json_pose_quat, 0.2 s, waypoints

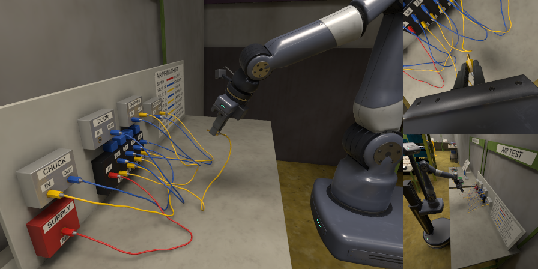R 480 22 215, 45 -19 -87, -37 -93 1, 13. Base. Camera 374 671 458, 21 -91 -37, -97 -22 0
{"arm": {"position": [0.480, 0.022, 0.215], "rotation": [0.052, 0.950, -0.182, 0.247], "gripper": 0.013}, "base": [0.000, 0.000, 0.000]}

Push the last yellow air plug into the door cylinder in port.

{"arm": {"position": [0.515, 0.070, 0.233], "rotation": [0.032, 0.961, -0.116, 0.250], "gripper": 0.000}}
